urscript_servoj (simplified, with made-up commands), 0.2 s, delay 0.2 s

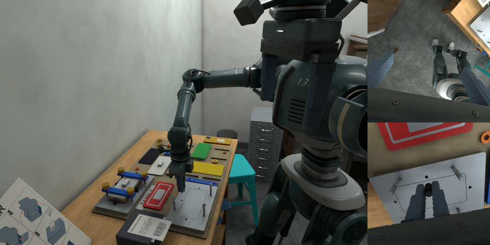R joints 86 28 -112 96 -96 67 -82, 440 -105 83, -1 0 -100, -47 -88 1, 12. L joints 152 59 -110 103 -51 116 -133, 331 302 525, 0 0 -100, 0 -100 0, 110. Torso joints 486. Base. Camera 549 628 649, -16 -91 -39, -98 18 -3
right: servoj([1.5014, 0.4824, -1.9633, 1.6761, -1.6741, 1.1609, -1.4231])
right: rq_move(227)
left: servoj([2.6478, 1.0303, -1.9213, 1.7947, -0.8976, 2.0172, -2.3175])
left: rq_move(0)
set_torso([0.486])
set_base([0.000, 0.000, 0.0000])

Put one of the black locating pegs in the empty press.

right: servoj([1.4701, 0.4641, -1.9726, 1.6490, -1.6982, 1.1362, -1.4182])
right: rq_move(255)
left: servoj([2.6478, 1.0312, -1.9213, 1.7953, -0.8974, 2.0171, -2.3175])
